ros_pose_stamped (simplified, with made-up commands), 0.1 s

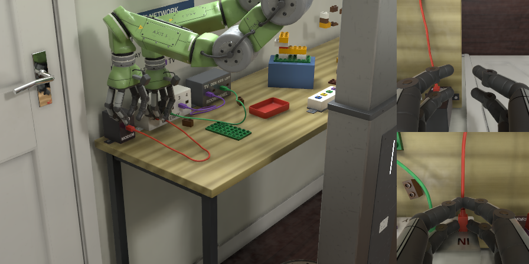R 480 161 54, -6 0 -100, -1 100 0, 0, tips 18 -5 147, 18 5 146, -18 12 146, -18 -12 146. L 426 331 122, 0 0 -100, 2 100 0, 25, tips 18 20 146, 18 -20 146, -18 -20 146, -18 20 147. Base. Camera -726 1308 756, 62 -67 -42, -74 -67 -2
right_pose: {position: {x: 0.4799, y: 0.1610, z: 0.0542}, orientation: {x: 0.007, y: -1.000, z: 0.001, w: 0.029}}
right_gripper: {position: 0.0000}
right_thumb: {thumb_x: 0.0181, thumb_y: -0.0046, thumb_z: 0.1468}
right_index: {index_x: 0.0184, index_y: 0.0049, index_z: 0.1460}
right_middle: {middle_x: -0.0184, middle_y: 0.0116, middle_z: 0.1461}
right_ring: {ring_x: -0.0184, ring_y: -0.0117, ring_z: 0.1458}
left_pose: {position: {x: 0.4259, y: 0.3310, z: 0.1219}, orientation: {x: 0.012, y: 1.000, z: -0.002, w: 0.001}}
left_gripper: {position: 0.0246}
left_thumb: {thumb_x: 0.0183, thumb_y: 0.0202, thumb_z: 0.1463}
left_index: {index_x: 0.0184, index_y: -0.0204, index_z: 0.1464}
left_middle: {middle_x: -0.0184, middle_y: -0.0204, middle_z: 0.1463}
left_ring: {ring_x: -0.0184, ring_y: 0.0203, ring_z: 0.1467}
base: {forward: 0.0000, left: 0.0000, turn_left: 0.000}

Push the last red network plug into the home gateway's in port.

right_pose: {position: {x: 0.4923, y: 0.1607, z: 0.0569}, orientation: {x: 0.009, y: -1.000, z: -0.001, w: 0.019}}
right_thumb: {thumb_x: 0.0183, thumb_y: 0.0303, thumb_z: 0.1209}
right_index: {index_x: 0.0184, index_y: -0.0398, index_z: 0.1080}
right_middle: {middle_x: -0.0184, middle_y: -0.0338, middle_z: 0.1111}
right_ring: {ring_x: -0.0184, ring_y: 0.0338, ring_z: 0.1118}
left_pose: {position: {x: 0.4276, y: 0.3309, z: 0.1210}, orientation: {x: 0.013, y: 1.000, z: -0.002, w: -0.001}}
left_gripper: {position: 0.0243}
left_thumb: {thumb_x: 0.0183, thumb_y: 0.0207, thumb_z: 0.1464}
left_index: {index_x: 0.0184, index_y: -0.0205, index_z: 0.1463}
left_middle: {middle_x: -0.0184, middle_y: -0.0203, middle_z: 0.1461}
left_ring: {ring_x: -0.0184, ring_y: 0.0204, ring_z: 0.1464}
